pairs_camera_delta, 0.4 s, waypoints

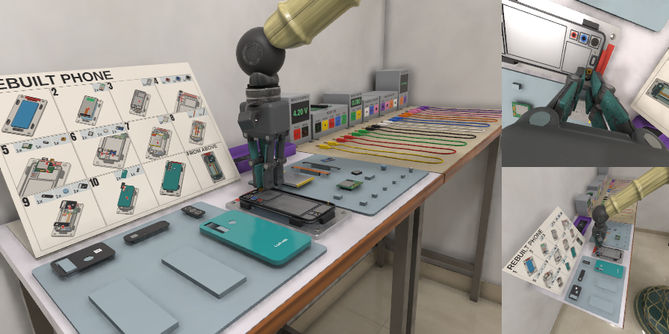R 34 20 682, 7 95 29, -71 -16 68, 13. Camera 1140, -7 -95 -29

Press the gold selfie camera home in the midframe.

position x=-1 y=-7 z=-4 rotation rx=+6.3 ry=+1.4 rz=-6.3
